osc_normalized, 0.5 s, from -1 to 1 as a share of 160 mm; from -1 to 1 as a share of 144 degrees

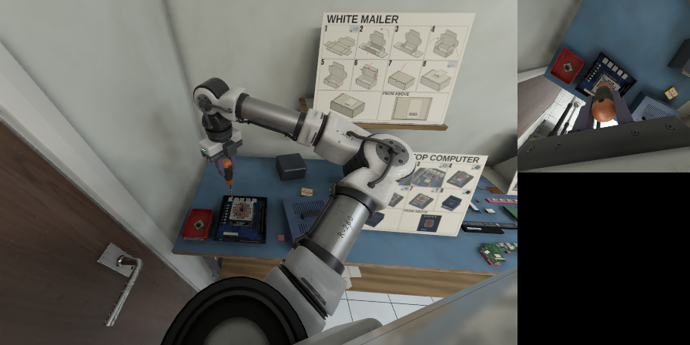R 655 -38 244, 1 -1 -100, 51 -86 1, 31. Base. Head -16 45. Camera 248 -23 621, 68 -20 -71, -28 -96 0

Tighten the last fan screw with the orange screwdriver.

[-0.017, 0.013, 0.004, -0.004, 0.004, 0.431, 0.61, 0.000, 0.000, 0.000, 0.000, 0.000]
